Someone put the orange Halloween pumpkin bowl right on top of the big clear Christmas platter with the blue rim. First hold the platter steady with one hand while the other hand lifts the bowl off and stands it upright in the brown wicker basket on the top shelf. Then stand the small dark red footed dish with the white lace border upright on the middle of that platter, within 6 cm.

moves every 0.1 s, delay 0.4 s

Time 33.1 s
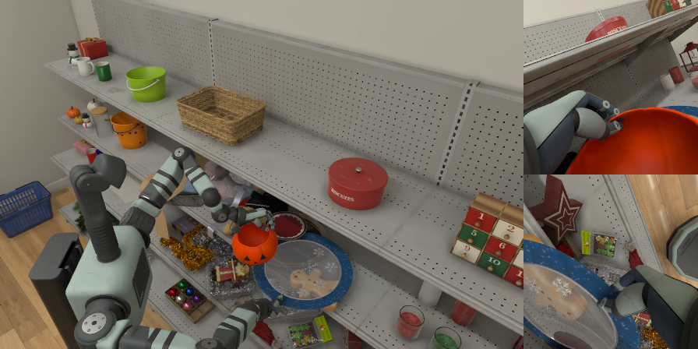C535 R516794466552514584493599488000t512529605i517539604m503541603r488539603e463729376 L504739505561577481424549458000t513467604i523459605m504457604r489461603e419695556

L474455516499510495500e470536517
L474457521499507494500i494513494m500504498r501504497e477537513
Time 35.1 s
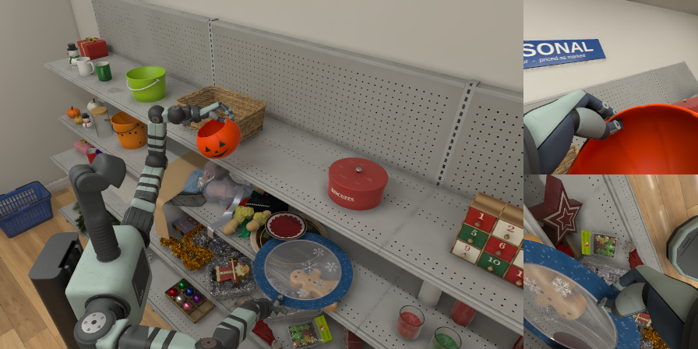C535 R516794466552514584493599488000t513529604i518539604m504541603r489539602e463729376 L471654568584552484447574458000t514466604i520457606m504457604r489461601e392706568

L503473535499480499500i497516492
L501479538499480500500
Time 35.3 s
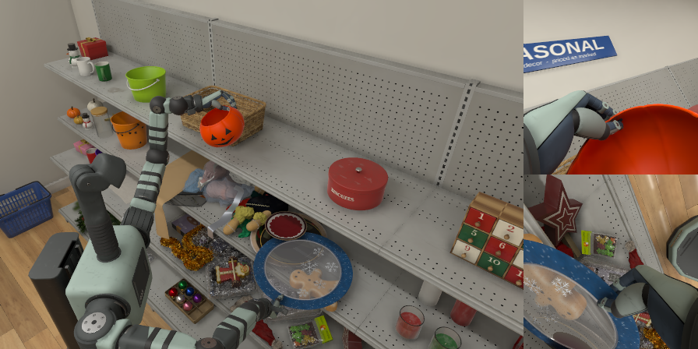C535 R516794466552514584493599488000t513529604i518539604m503541603r490539602e463729376 L474644578585552497454573449000t514466604i520457606m504457604r489461601e395697565

L498486541499479500500
L494492544499479500500i500514493
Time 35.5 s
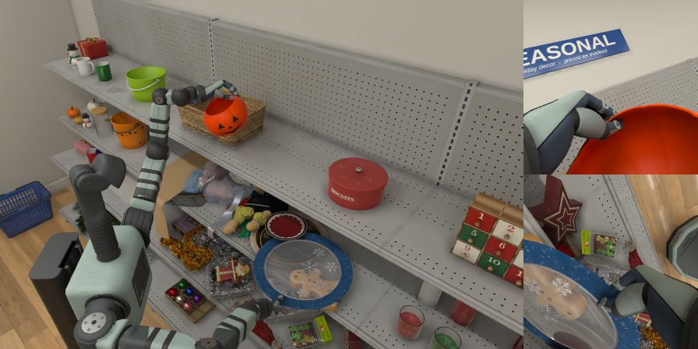C535 R516794466552514584493599488000t513529604i518539604m503541604r490539602e463729376 L475637586585552509462572442000t514466604i520457606m504457604r489461601e397690561

L490498547499480500500
L487503549500481500500
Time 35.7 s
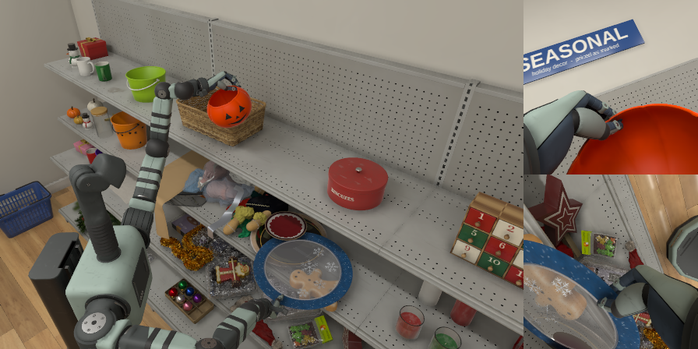C535 R516794466552514584493599488000t513529604i518539604m503541604r490539602e463729376 L476635593584552517468572438000t513466604i517457606m504457604r489461601e398685557

L485509549500482500500t504480490i502513494r501501500
L483514547500483501500
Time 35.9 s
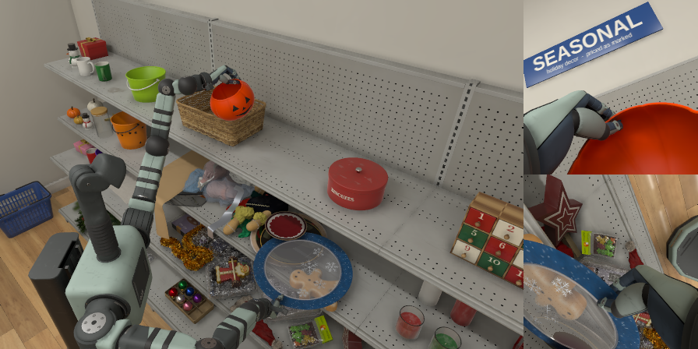C535 R516794466552514584493599488000t513529604i518539604m503541604r490539602e463729376 L474633606579553532480570432000t513466604i515456605m504457604r490462601e400682555

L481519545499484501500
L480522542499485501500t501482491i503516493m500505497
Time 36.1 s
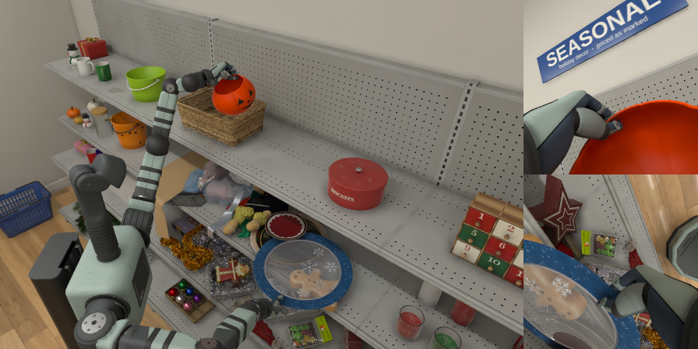C535 R516794466552514584493599488000t513529604i518539604m503541604r490539602e463729376 L472635617573553542489570430000t513465604i514456605m504457604r490462601e400681554

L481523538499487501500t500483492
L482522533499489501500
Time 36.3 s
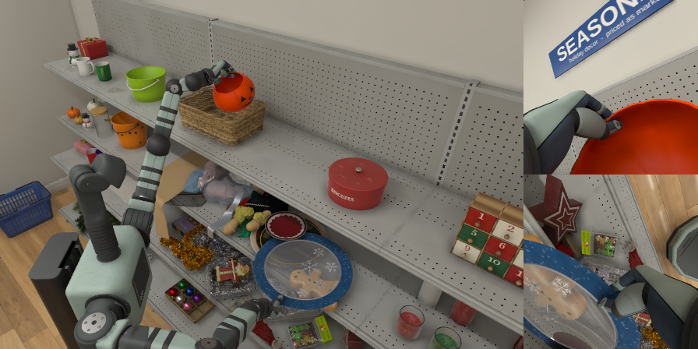C535 R516794466552514584493599488000t513529604i518539604m503541604r490539602e463729376 L468638628567554550497570428000t515464603i514455606m504457604r490462601e401681554

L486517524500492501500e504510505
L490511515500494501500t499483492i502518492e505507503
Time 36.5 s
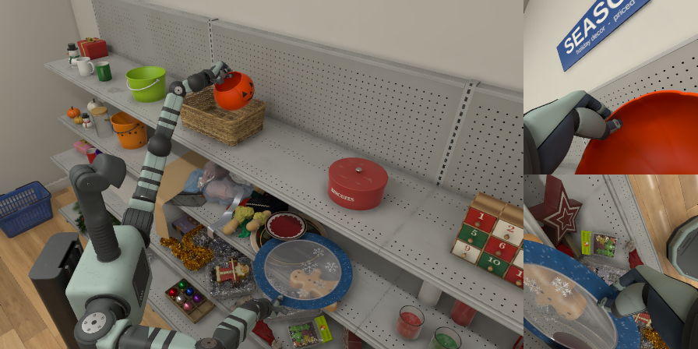C535 R516794466552514584493599488000t513529604i518539604m503541604r490539602e463729376 L464644638561556556504569428000t515464603i514454606m504457604r491462601e401683556

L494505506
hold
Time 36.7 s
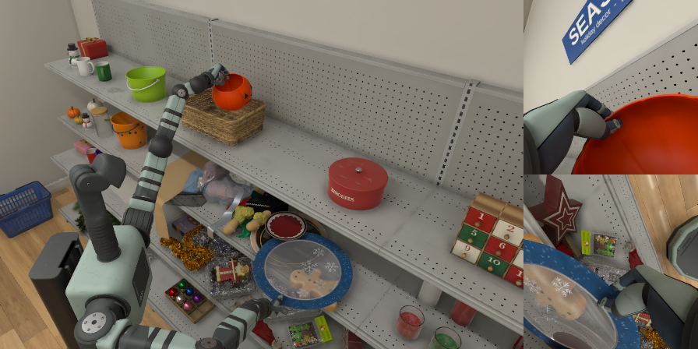C535 R516794466552514584493599488000t513529604i518539604m503541604r490539602e463729376 L461649645556557560509568427000t515464603i514454606m504457604r491462601e402685557

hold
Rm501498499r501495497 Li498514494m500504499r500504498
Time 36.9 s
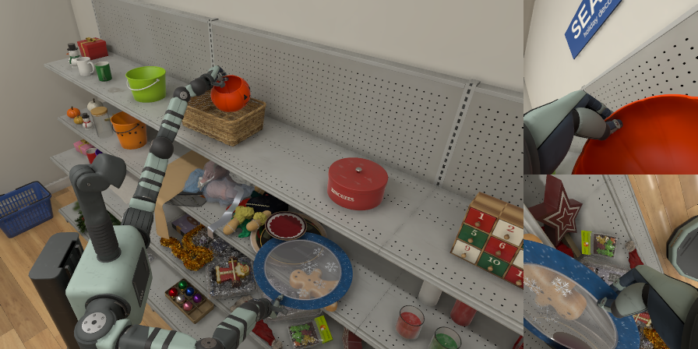C535 R516794466552514584493599488000t513529604i518539604m503541604r490539602e463729376 L459651649554557562511568428000t514464603i516455606m504457604r491462601e402687558

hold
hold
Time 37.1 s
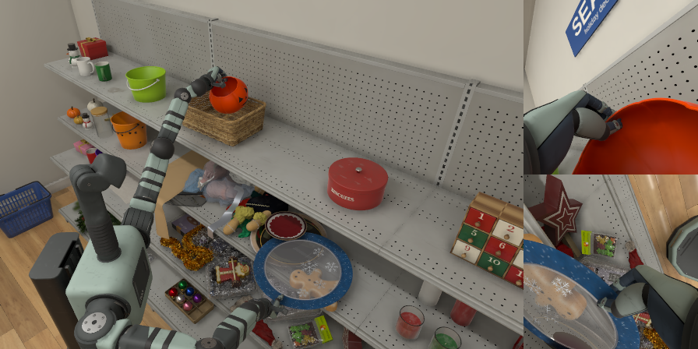C535 R516794466552514584493599488000t513529604i518539604m503541604r490539602e463729376 L459651649553557562511568428000t512466604i518457605m504457604r490461602e402687558

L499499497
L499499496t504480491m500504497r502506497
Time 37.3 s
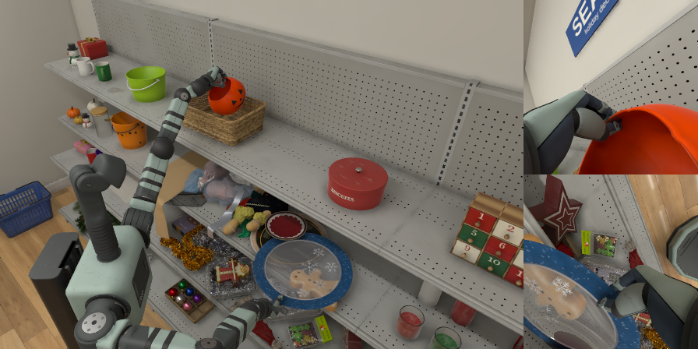C535 R516794466552514584493599488000t513529604i518539604m504541603r490539602e463729376 L459651649553557562511568428000t511466604i520458605m504457605r490460602e402687558

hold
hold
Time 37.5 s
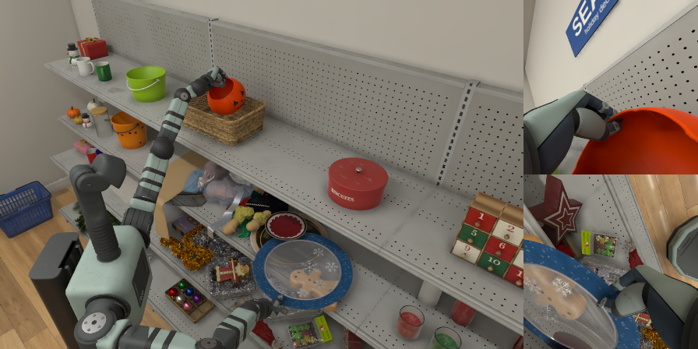C535 R516794466552514584493599488000t513529604i518539604m504541603r490540602e463729376 L459651649553557562511568428000t511466604i521459605m504457605r489460602e402687558

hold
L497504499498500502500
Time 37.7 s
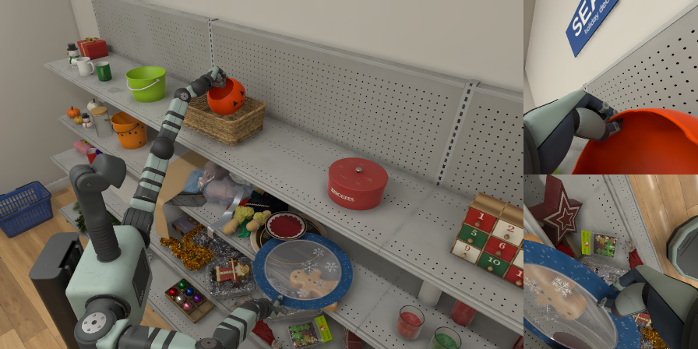C535 R516794466552514584493599488000t513529604i518539604m504541603r490540602e463729376 L459651648553557562511568428000t511466604i521459605m503457605r489460602e402687558

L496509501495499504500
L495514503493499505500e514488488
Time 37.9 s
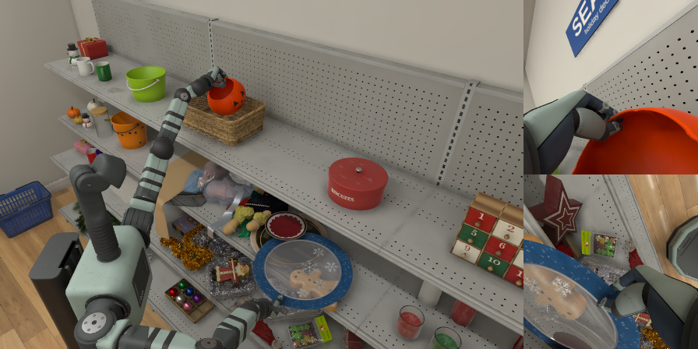C535 R516794466552514584493599488000t513529604i518539604m504541603r490540602e463729376 L459651648553557562511568428000t512466604i521459605m503457604r490460602e402687558

L494519504491499507500t505480491i495513493m501503499e515489488
L494523505490498508500e513496493
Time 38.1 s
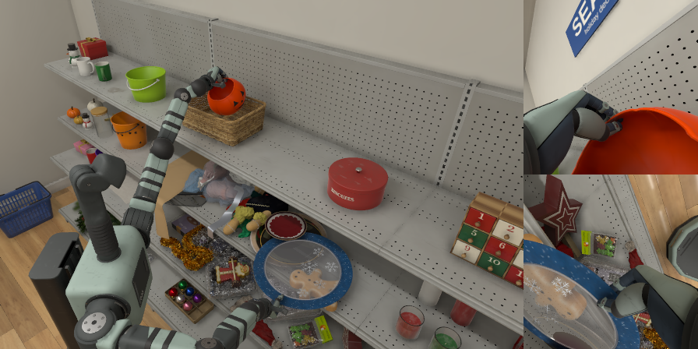C535 R516794466552514584493599488000t513529604i518539604m504541603r490540602e463729376 L459653649552560561510567426000t512466604i521459605m503457604r490460602e402687558

Rt503522491m500498498 L496525504489498509500
L495527504490499508500
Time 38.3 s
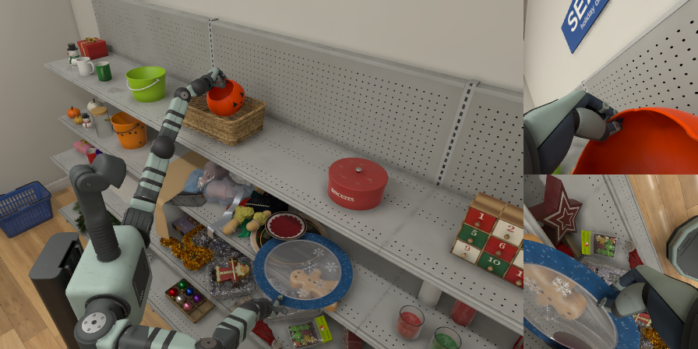C535 R516794466552514584493599488000t513529604i518539604m504541603r490540602e463729376 L458655650550564559508564424000t512466604i521459605m503457604r490461602e405684555

L494529504491500507500
L495525502494499505500e500515511
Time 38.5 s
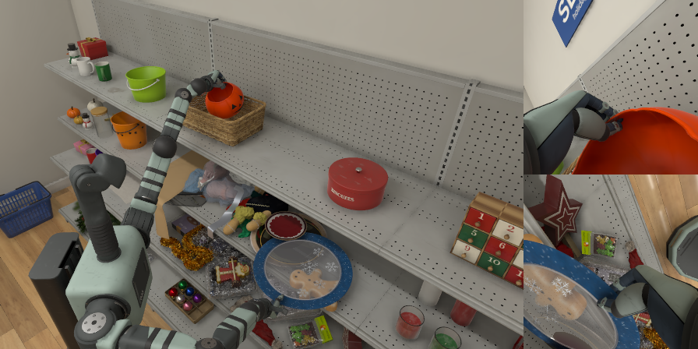C535 R516794466552514584493599488000t513529604i518539604m504541603r490540602e463729376 L457660651545571554505559419000t512466604i520458605m504457604r490461602e407683553

L497523499496499503500
L498520498
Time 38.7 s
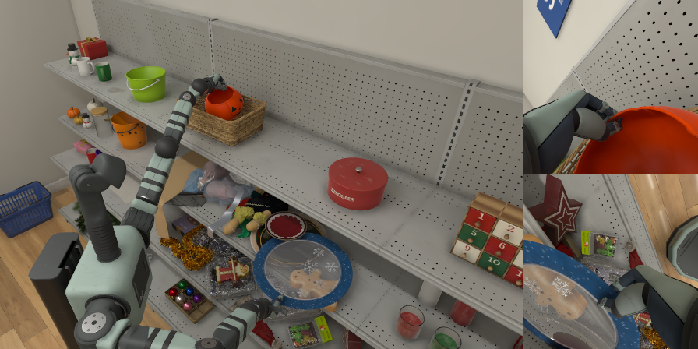C535 R516794466552514584493599488000t513529604i518539604m504540603r490539602e463729376 L457667652540578549502552415000t512466604i520458605m504457604r490461602e409685554

L498516497t505482492
L498509497t502492497i498506497m500501499r500502499
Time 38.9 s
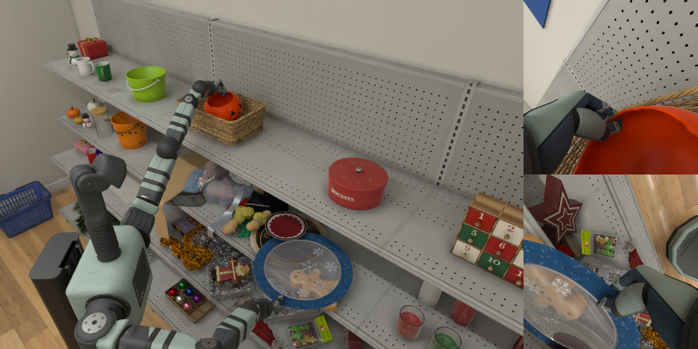C535 R516794466552514584493599488000t513529604i518539604m504540603r490539602e463729376 L456673653536582545501548412000t512466604i520458605m504457604r490461602e409688556

L498503497t499500500i500501500m500499500r500499500
L499500497500501500500t500501500i500500499
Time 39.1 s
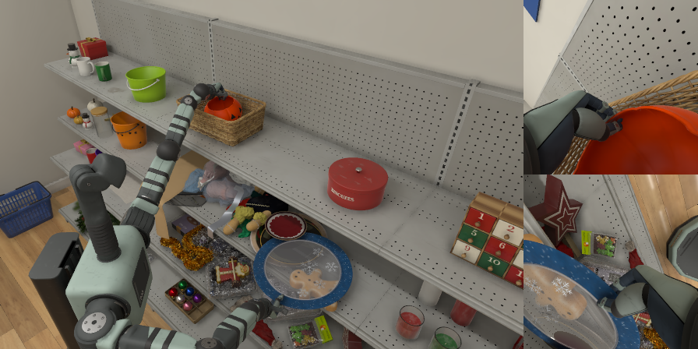C535 R516794466552514584493599488000t513529604i518539604m504540603r490539602e463729376 L456678654535583544501547412000t512466604i520458605m504457604r490461602e407693560

Lt500501500i500500499m500499500r500498500
Lt500501500i500500499m500499500r500498500
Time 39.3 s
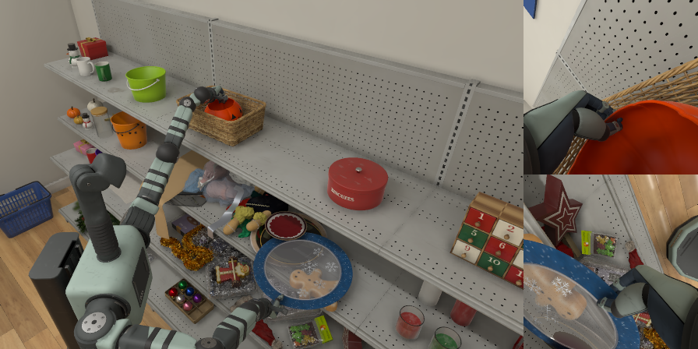C535 R516794466552514584493599488000t513529604i518539604m504540603r490539602e463729376 L455680654535583544501547412000t512466604i520457605m504457604r490462602e405696562

Lt500502500i500499500m500497500r500497500
Lt500505500i500494500m500494501r500493500
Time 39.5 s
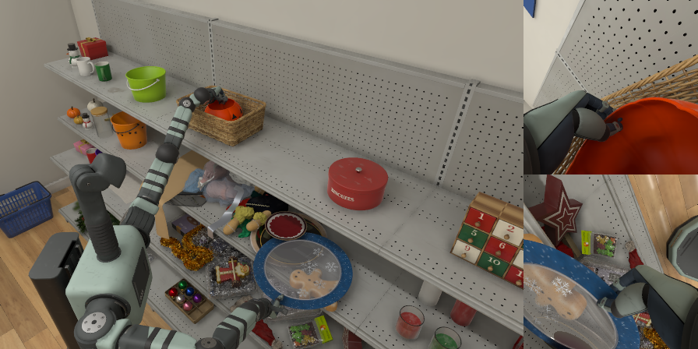C535 R516794466552514584493599488000t513529604i518539604m504540603r490539602e463729376 L456680653535583544500547412000t512468604i521456606m504456604r490461602e405696562

Lt501508500i499489500m500492501r500492500
Lt501505500i498492500r500492500
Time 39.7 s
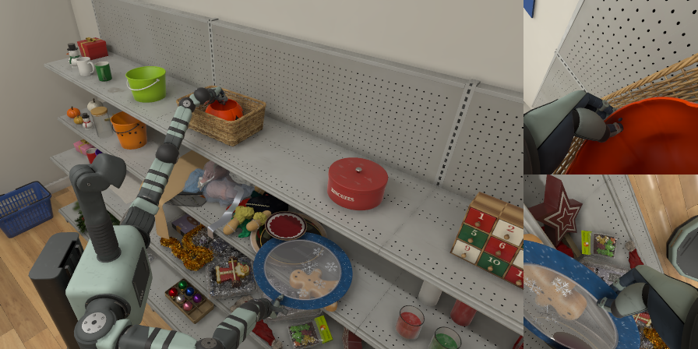C535 R516794466552514584493599488000t513529604i518539604m504540603r490539602e463729376 L456680653535583544500547412001t512469604i521455605m504455604r490459602e405696562

Lr499492501
Li498500500
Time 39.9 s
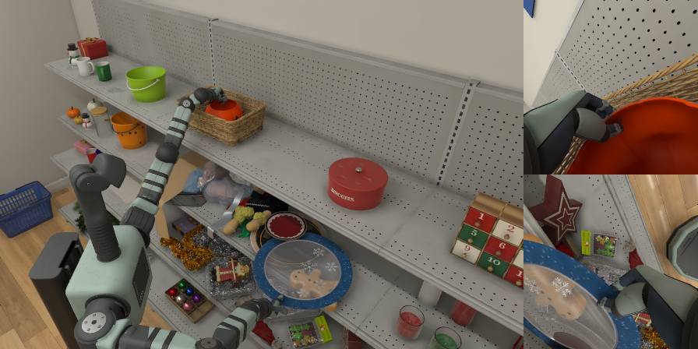C535 R516794466552514584493599488000t513529604i518539604m504540603r490539602e463729376 L456680653535583544500547412007t512471604i521453605m504452605r490456602e405696562

Li499500500m499499500
Lr500499500
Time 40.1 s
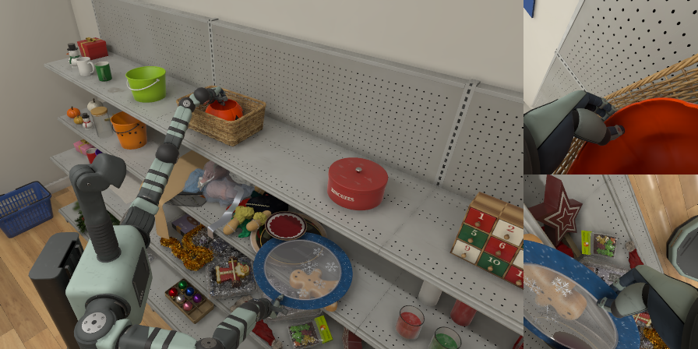C535 R516794466552514584493599488000t513529604i518539604m504540603r490539602e463729376 L456680653535583544500547412016t513475604i519446605m504448605r490451602e405696562

hold
hold
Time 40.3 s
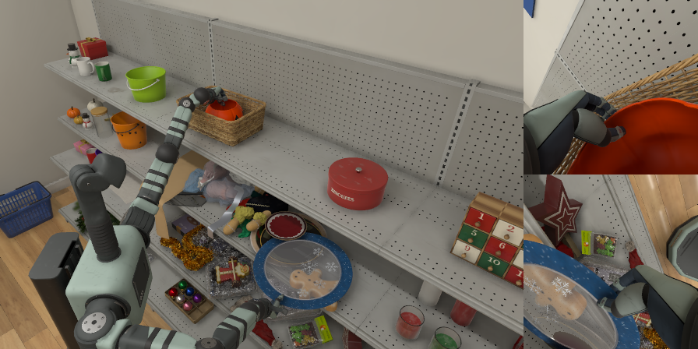C535 R516794466552514584493599488000t513529604i518539604m504540603r490539602e463729376 L456680653535583544500547412016t513475604i519446605m504447605r490447602e405696562

L496490494t500503500i500497500m500497500r500496500
L493479491t500506500i500493500m500493500r500493500
L492472488t500507500i500493500m500493500r500492500
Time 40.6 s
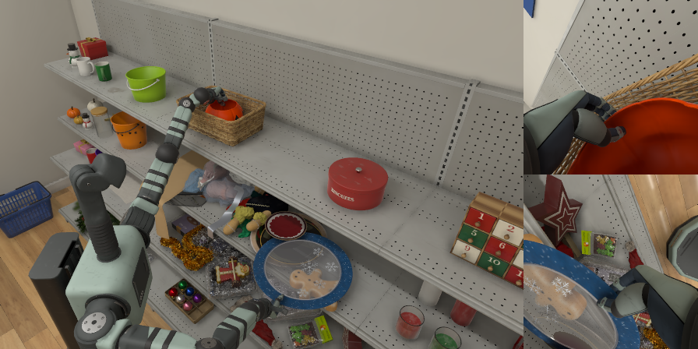C535 R516794466552514584493599488000t513529604i518539604m504540603r490539602e463729376 L456680653535583544500547412016t513475604i518446605m503446605r490446602e405696562

Rt501518493i498491496m500499499r501497498 L492469486r500495500
Rt500506498i499497499m500499500r500499499 L496466483502499500500e506483487
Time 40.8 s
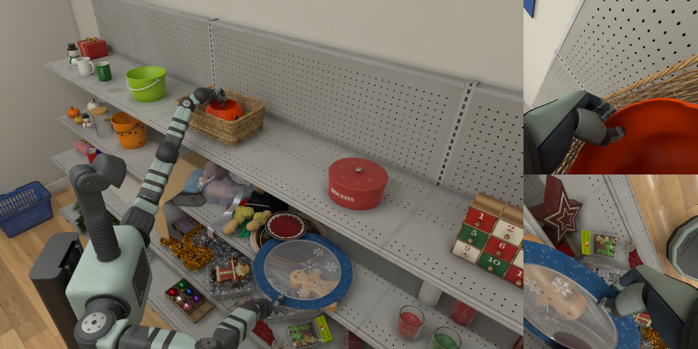C535 R516794466552514584493599488000t513529604i518539604m504540603r490539602e463729376 L455679653535583544500547412017t513476604i518446605m503446605r490446602e405695562

Rt500499500i500501500m500501500r500501500 L503463480505499499500e507491491
L514463476509498498500
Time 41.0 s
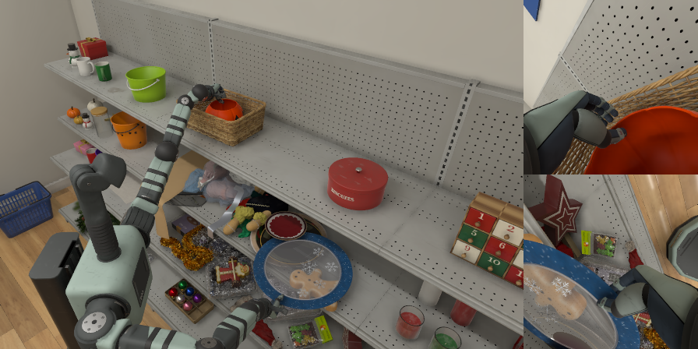C535 R516794466552514584493599488000t513529604i518539604m504540603r490539602e463729376 L454673651536583544500547412027t513480604i518441605m503441605r490440602e405691559

Rm500502500r500501500 L523463471512497497500i500499500m500499500
Rt500501500i500502501r500502500 L528467466513498497500
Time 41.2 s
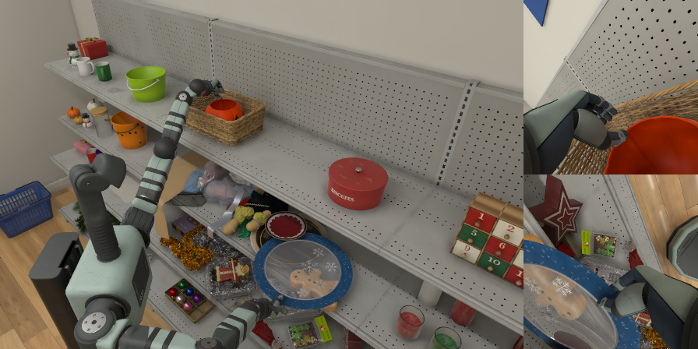C535 R516794466552514584493599488000t513529605i518539604m504541603r490540602e463729376 L453666648536582545500548412031t513482604i518439605m503439605r490438602e406686556

R499499498t500500499i500503501m500502500 L529470463514498497500
R494499491t500497499i500508501m500505500r500506500 L527474459514499497500
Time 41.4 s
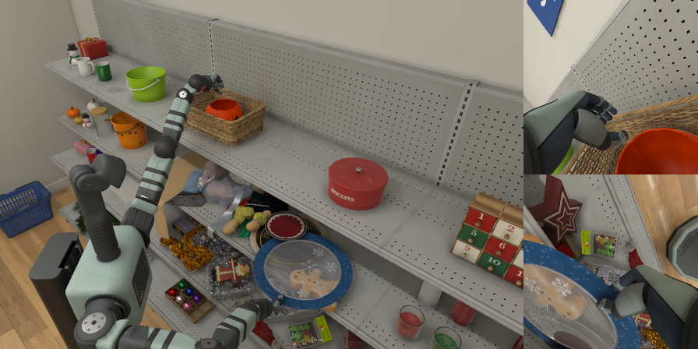C535 R516794466552514584493599488001t513526605i518539604m504541603r490540602e463729376 L456657643536579550502553415031t513483604i518439605m503439605r490438602e408685555

R489499481t500500499i500505501m500503501r500504500 L525478456513500496500
R488498467t500498499i500509501m500506501r500507500 L522482452513500496500e508514505
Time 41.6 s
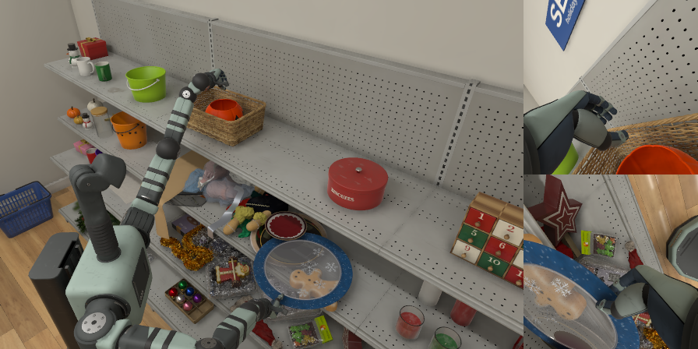C535 R516794466552514584493599488002t513526605i518539604m504542603r490541602e463729376 L462650636537572558505561421032t513483604i518438605m503438605r490438602e410687555

R491496456t500501500i500508501m500504502r500506500 L521486449513501496500
R500494450t500497500i500512500m499507501r500508500 L519492447513502496500
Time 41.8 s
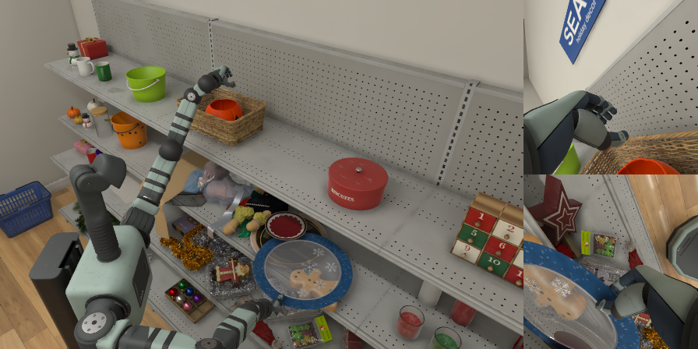C535 R515794465552514584493599488005t513525605i518540605m504544603r490543602e463729374 L468644628538565566508569428032t513483604i518438605m503438605r490438602e412689556

R509492450t500500501i500508499m499503501r500504500 L517497447512503496500
R513491452t500497500i500508498m499506500r500505500 L515501447511504496500
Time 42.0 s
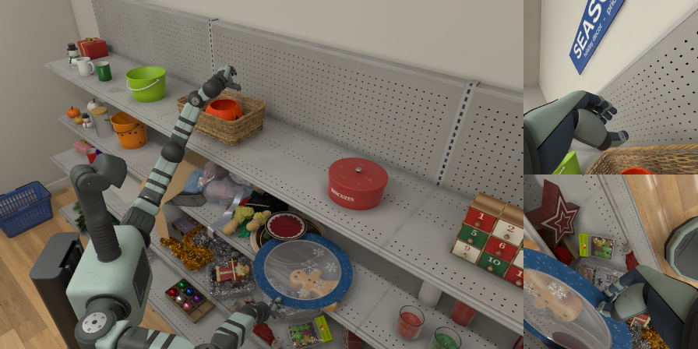C535 R513794459552514584493599488008t513523604i517542605m504546604r490546602e461728368 L473640618540557572510575435032t513483604i518438605m503438605r490438602e413692557

R513492457t500499500i500504499m500502500r500501500 L512504447511505497500
R510494467t500496500i500505500m500505500r500504500 L510506446510506498500
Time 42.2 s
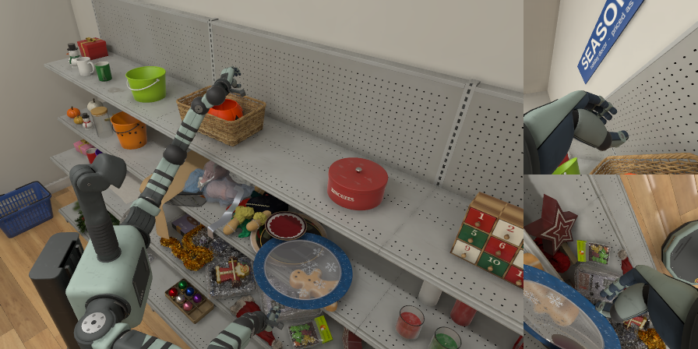C535 R513792445552514584493599488015t513523604i517549607m504551605r490552602e458727359 L479638604543546578512582445032t513483604i518438605m503438605r490438602e414695559

R506496478t500493500i500507501m500507501r500507500 L508508446509506498500
R503497489t500491500i500510500m500510500r500510500 L506510447509507498500
